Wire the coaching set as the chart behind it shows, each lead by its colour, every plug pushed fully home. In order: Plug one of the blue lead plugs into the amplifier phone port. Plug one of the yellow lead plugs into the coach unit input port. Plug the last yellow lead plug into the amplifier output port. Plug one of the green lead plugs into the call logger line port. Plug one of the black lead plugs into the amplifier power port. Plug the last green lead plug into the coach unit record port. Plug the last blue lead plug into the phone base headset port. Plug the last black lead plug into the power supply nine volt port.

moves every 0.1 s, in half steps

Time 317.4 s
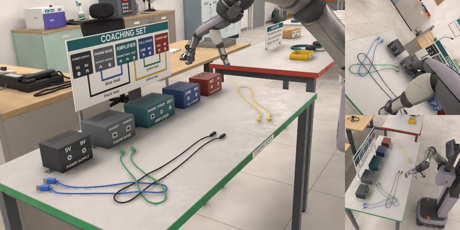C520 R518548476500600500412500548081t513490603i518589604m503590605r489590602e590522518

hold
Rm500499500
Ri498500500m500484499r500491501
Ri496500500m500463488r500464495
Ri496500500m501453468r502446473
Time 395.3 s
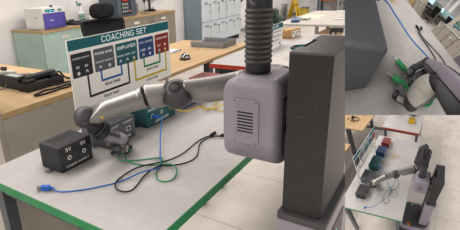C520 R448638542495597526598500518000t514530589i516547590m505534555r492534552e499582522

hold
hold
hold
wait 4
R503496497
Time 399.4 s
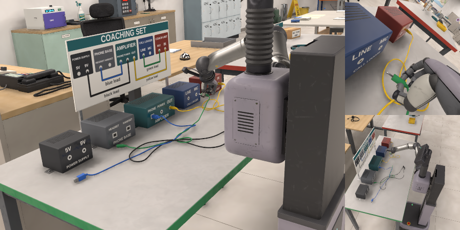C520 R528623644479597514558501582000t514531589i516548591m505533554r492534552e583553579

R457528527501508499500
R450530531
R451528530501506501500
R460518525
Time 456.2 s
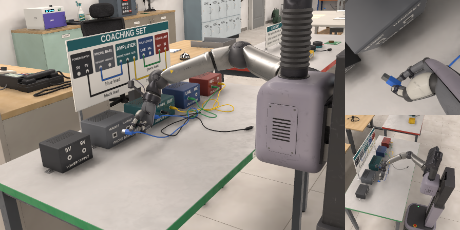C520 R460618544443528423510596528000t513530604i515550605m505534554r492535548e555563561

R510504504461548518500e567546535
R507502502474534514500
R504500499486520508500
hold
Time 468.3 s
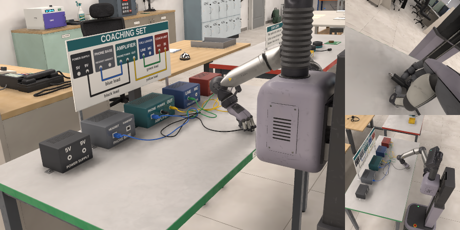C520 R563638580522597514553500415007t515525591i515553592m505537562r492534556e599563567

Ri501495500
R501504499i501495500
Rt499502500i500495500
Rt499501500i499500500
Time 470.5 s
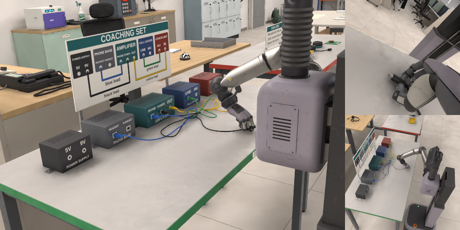C520 R563638580522597514553500415000t514530589i516547590m504534553r492534551e599563567

R473450487500496500500
R452438482500486500500
R433436482500472500500
R414448485500452500500
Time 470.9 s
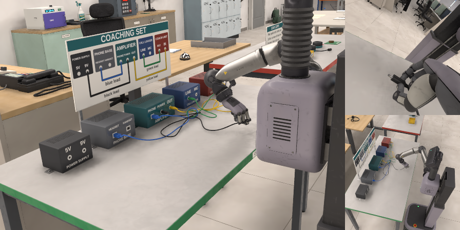C520 R556629577521597515558500419000t513531589i516547591m504534553r492534551e595559567

R400464491500434500500
R393480495500420500500e382458483
R387488498500412500500
R387492500500408500500
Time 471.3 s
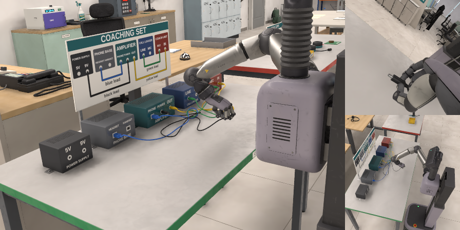C520 R539625577513597522586500449000t513531589i516547591m504534553r492534551e577553565

R388492499500406500500
R387492500500406500500
R388492499500406500500
R387492500501406501500
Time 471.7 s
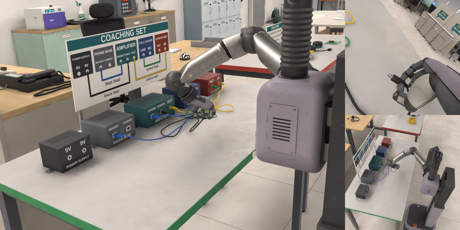C520 R520624578500597525600500499000t513531589i516547591m504534553r492534551e562550560

R387492500501406501500
R387494500501406501500
R388492502500408500500
R395492501501414499500
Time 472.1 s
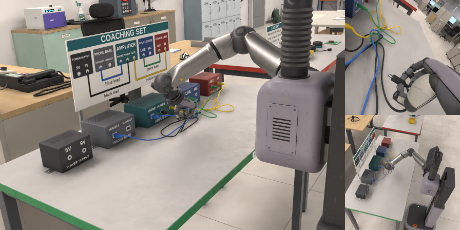C520 R501623578487597522587500550000t513531589i516547591m504534553r492534551e554549556

R407492501501422501500
R426494501501438501500
R449496499501456501500
R472496499500474500500
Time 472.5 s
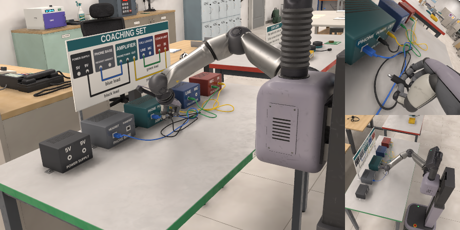C520 R488622578480597516562500579000t513531589i516547591m504534553r492534551e550549554

hold
hold
R499498499501500501500
hold
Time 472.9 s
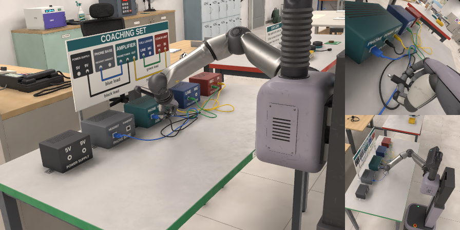C520 R486622579479597515557500582000t513531589i516547591m504534553r492534551e550549554

hold
hold
B500502500
B500510500
B500522500
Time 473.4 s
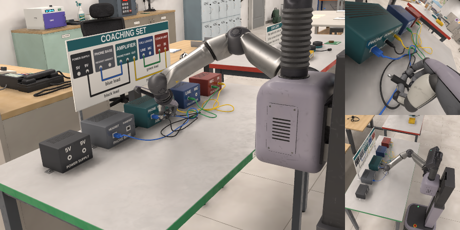C520 R486622578479597515558500582000t513531589i516547591m504534553r492534551e549549553

R499496493 B500534500
B500545501
B500553501
B500559501
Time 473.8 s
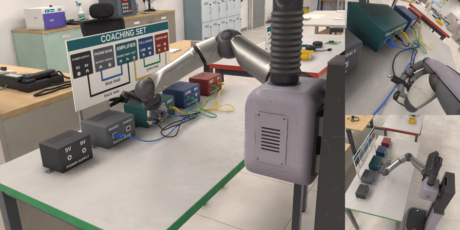C520 R475622562479597515557500582000t512531589i516547591m504534553r492534551e539549538

B500563501
B500566501
B500566500
B501564500
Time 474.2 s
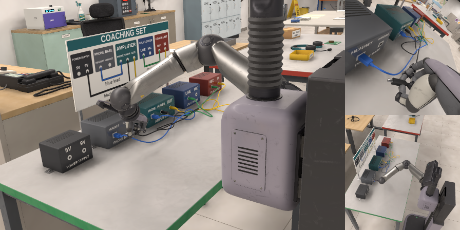C520 R458622539479597515557500582000t509532588i516547591m504534553r492534551e523549515

B501559501
B500553501
B500545501
B500536500
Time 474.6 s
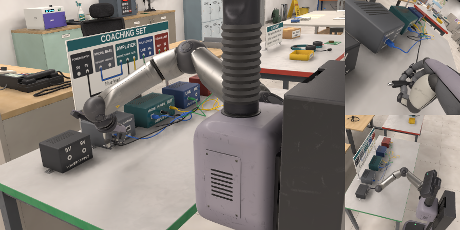C520 R444622520479597515557499582000t506533588i516546590m504534553r492534551e509549496

B500525500
B500513500
hold
hold
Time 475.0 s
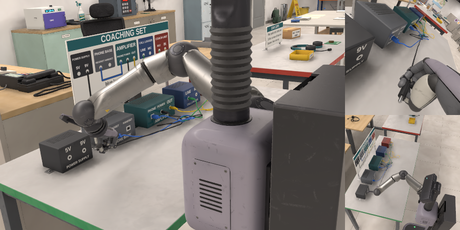C520 R440622514479596515557499582000t506541583i520528578m504534551r492534551e505549490

Rt513514487i501496495m500499504
Ri501497497m501498507
Rt512513489i500498498m501498509
Rt512512489m501499510
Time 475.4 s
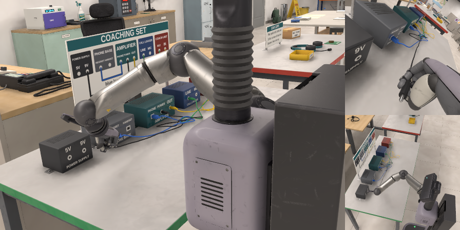C520 R441622514479597515557500582000t507542584i520528579m504534551r492534551e505549490

Ri501499497m501499511
Rt511511490i500500498m501500512
hold
hold
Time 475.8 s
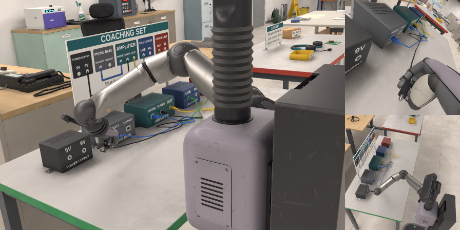C520 R441622514479597515557500582000t507542584i519529581m505533552r492534551e505549490

R499500493
R496502484
R494508473
R490512460
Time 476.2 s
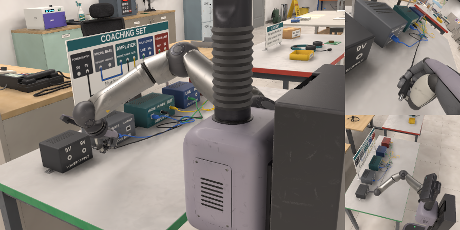C520 R440623513479596515557500582000t507542584i519529581m505533552r492534551e504549489

R487516449
R484520443
R483520439
R482522437
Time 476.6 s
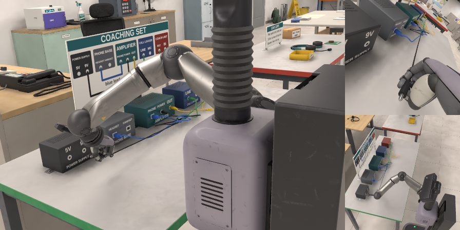C520 R438626505479596515557500582000t507542584i519530581m505533552r492534551e500550487

R482522437
R483522436
R483520436
R483520439
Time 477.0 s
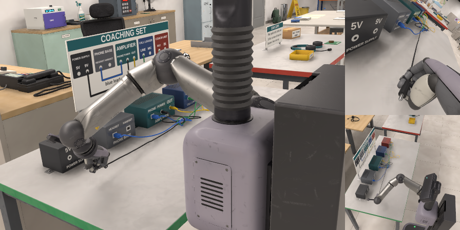C520 R435630495479597515557500582000t507542584i519530581m505533552r492534551e495552483

R484520443
R487518449
R490514457
R494510470
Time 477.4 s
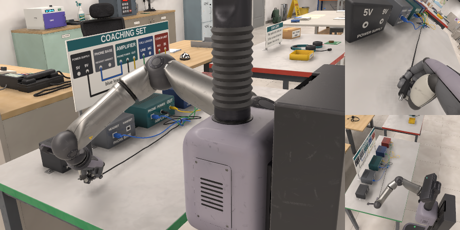C520 R433633486479597515557500582000t507542584i519530581m505533552r492534551e490554479

R496504482
hold
hold
hold
hold
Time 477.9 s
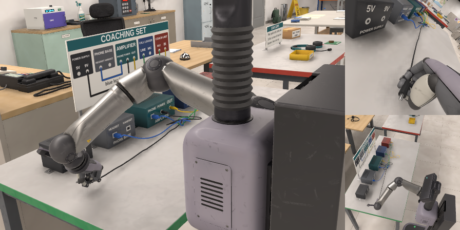C520 R432634484479597515557500582000t507542584i519530581m505533552r492534551e489555478

hold
R501500501
R503502503
R507508510
R511512514
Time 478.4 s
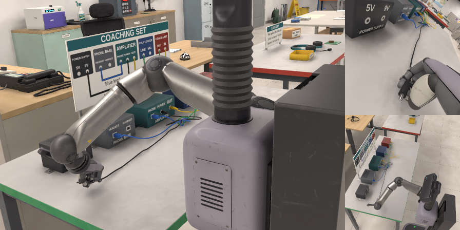C520 R432635485479596515557500582000t507542584i519530581m505533552r492534551e489555479

R514514517
R514514517
R512512513
R510508510
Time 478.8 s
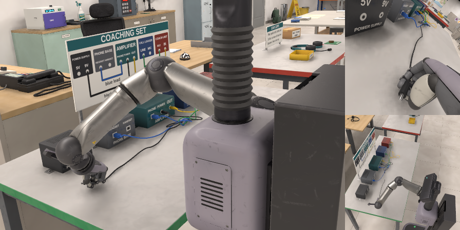C520 R435637488479597515557500582000t507542584i519530581m505533552r492534551e491556480

R506504506
hold
hold
hold
Rt509499503i498511509m500505509r500500505
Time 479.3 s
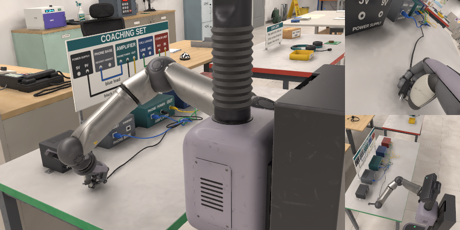C520 R435638489479597515557500582000t507542584i519530581m505533552r492534551e491556481

Rt508482508i495529512m500504512
Rt506469506i494541507m500505509
Rt503473504i495542502m500502506
Rt502477506i494541502
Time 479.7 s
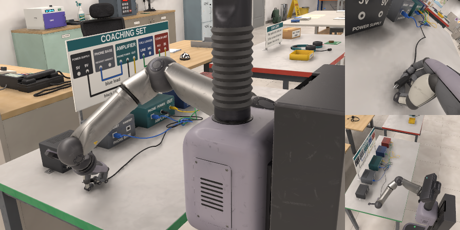C520 R435638489479597515557500582015t513523590i514563592m505538564r492534556e491556481

Rt501493500i498510499m500499501
Rt500506498i501487499m500499497r500500499
Rt502519493i504471494r500500497
Rt503529487i506467486
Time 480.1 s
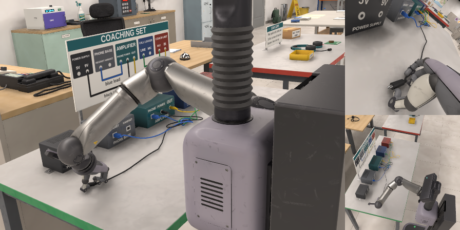C520 R435638489479597515557500582014t514523589i514562589m505538563r492534555e491556481

Rt504527486i506473486m500500497
Rt499483506i498511507m500499500r500500502
R501496499t499479507i497515509
Rt498480506i497515507
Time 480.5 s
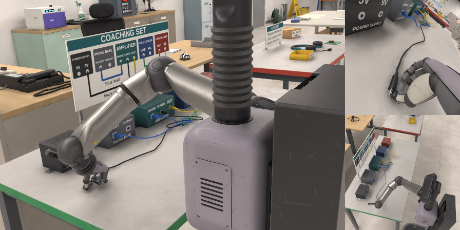C520 R435638489479597515557500582000t515531587i516551587m505537562r492534554e491556481

hold
hold
Rt500499500
hold
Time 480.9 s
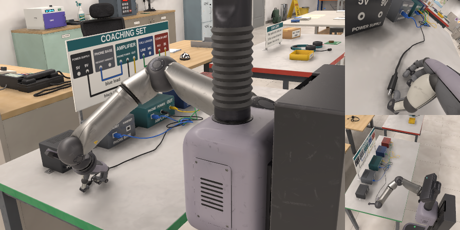C520 R435637489479597515557500582021t513516590i514562591m505536562r492534555e491556481

hold
hold
R500498497
hold
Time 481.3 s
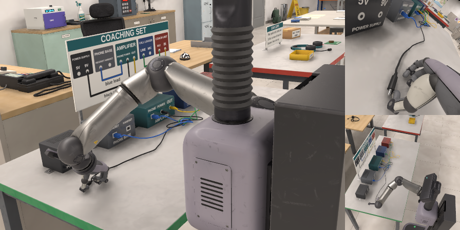C520 R435637489479597515557500582021t514516590i514562591m505536562r492534555e491556481

hold
R500494497t500503500i500497500
R501488499t501505500i501495500
R503478497500496500500
